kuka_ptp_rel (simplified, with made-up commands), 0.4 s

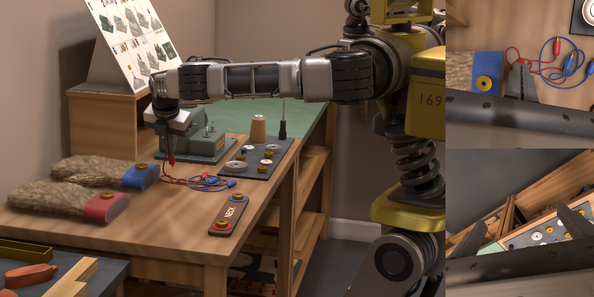R joints -18 91 33 128 -80 101 -140, 301 -355 1042, 0 0 -100, 0 100 0, 110. L joints 83 19 -98 59 -79 53 -43, 609 51 896, 22 -39 -89, -96 -23 -13, 1. Torso joints 428. Base. Camera -531 1481 1453, 54 -79 -29, -82 -57 2

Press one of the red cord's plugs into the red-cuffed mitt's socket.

L: PTP_REL {A1 7.93, A2 2.00, A3 -8.05, A4 5.17, A5 -8.94, A6 11.63, A7 -4.88}
L: GRIP(0.0)
